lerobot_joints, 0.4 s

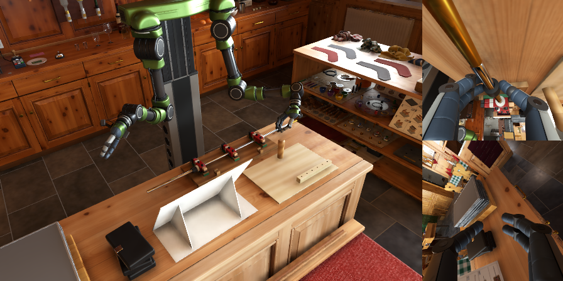R joints 50 -10 137 0 -38 150, 359 -619 1144, 23 -78 -58, -72 26 -64, 32, tips 0 -25 146, 12 24 147, -12 24 146. L joints 40 6 95 56 -96 146, 446 337 915, -11 -59 -80, 96 -27 6, 20, tips 0 19 146, 12 -17 146, -12 -20 147. Torso joints 690. Base. Camera 1543 -829 1967, -69 43 -58, 57 82 -6
{"right_j1.pos": 50.0, "right_j2.pos": -10.0, "right_j3.pos": 136.6, "right_j4.pos": 0.0, "right_j5.pos": -38.4, "right_j6.pos": 150.3, "right_grip.pos": 25, "right_thumb_x.pos": 0.0, "right_thumb_y.pos": -25.0, "right_thumb_z.pos": 145.6, "right_index_x.pos": 11.5, "right_index_y.pos": 24.0, "right_index_z.pos": 146.7, "right_middle_x.pos": -11.5, "right_middle_y.pos": 24.0, "right_middle_z.pos": 146.4, "left_j1.pos": 39.6, "left_j2.pos": 5.8, "left_j3.pos": 95.0, "left_j4.pos": 55.5, "left_j5.pos": -95.7, "left_j6.pos": 145.8, "left_grip.pos": 16, "left_thumb_x.pos": 0.0, "left_thumb_y.pos": 18.8, "left_thumb_z.pos": 145.7, "left_index_x.pos": 11.5, "left_index_y.pos": -16.6, "left_index_z.pos": 146.1, "left_middle_x.pos": -11.5, "left_middle_y.pos": -20.3, "left_middle_z.pos": 147.1, "t1.pos": 689.9, "forward.pos": 0.0, "left.pos": 0.0, "turn_left.pos": 0.0}

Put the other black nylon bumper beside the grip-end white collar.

{"right_j1.pos": 49.9, "right_j2.pos": -10.0, "right_j3.pos": 136.5, "right_j4.pos": -0.1, "right_j5.pos": -38.4, "right_j6.pos": 150.3, "right_grip.pos": 25, "right_thumb_x.pos": 0.0, "right_thumb_y.pos": -25.0, "right_thumb_z.pos": 145.8, "right_index_x.pos": 11.5, "right_index_y.pos": 23.9, "right_index_z.pos": 146.8, "right_middle_x.pos": -11.5, "right_middle_y.pos": 23.8, "right_middle_z.pos": 146.3, "left_j1.pos": 29.6, "left_j2.pos": -1.7, "left_j3.pos": 103.6, "left_j4.pos": 54.0, "left_j5.pos": -88.2, "left_j6.pos": 152.4, "left_grip.pos": 14, "left_thumb_x.pos": 0.0, "left_thumb_y.pos": 17.3, "left_thumb_z.pos": 145.3, "left_index_x.pos": 11.5, "left_index_y.pos": -16.7, "left_index_z.pos": 146.0, "left_middle_x.pos": -11.5, "left_middle_y.pos": -17.9, "left_middle_z.pos": 146.6, "t1.pos": 689.9, "forward.pos": 0.1, "left.pos": 0.1, "turn_left.pos": 0.0}
